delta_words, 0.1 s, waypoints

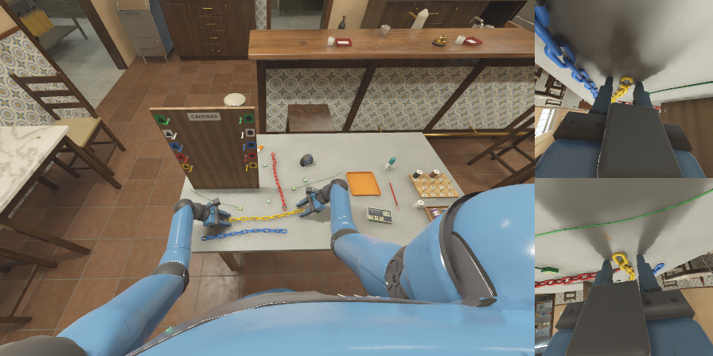R 163 886 433, -63 77 -10, 16 0 -99, 44. L -189 887 382, 63 77 10, -16 0 99, 38. Base. Camera 906, 0 82 58, 100 0 0

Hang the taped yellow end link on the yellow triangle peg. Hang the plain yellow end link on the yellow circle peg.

R right 0 close 40 L down 1 ccw 1 close 38 B500500500
